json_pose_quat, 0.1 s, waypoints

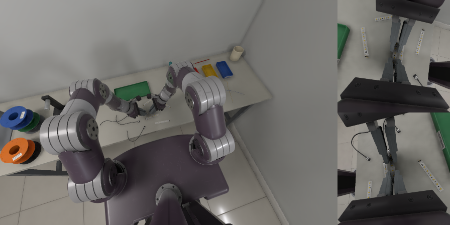R 429 -26 33, -5 59 -81, 100 6 -2, 11. L 426 28 44, 1 -54 -84, -100 -6 2, 11. Camera 3 -18 849, 42 -13 -90, -29 -96 0
{"right": {"position": [0.429, -0.026, 0.033], "rotation": [0.233, -0.654, -0.689, -0.208], "gripper": 0.011}, "left": {"position": [0.426, 0.028, 0.044], "rotation": [0.199, 0.701, -0.656, 0.196], "gripper": 0.011}}

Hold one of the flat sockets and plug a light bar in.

{"right": {"rotation": [0.231, -0.657, -0.687, -0.208], "gripper": 0.000}, "left": {"position": [0.427, 0.028, 0.043], "rotation": [0.199, 0.702, -0.655, 0.196], "gripper": 0.028}}
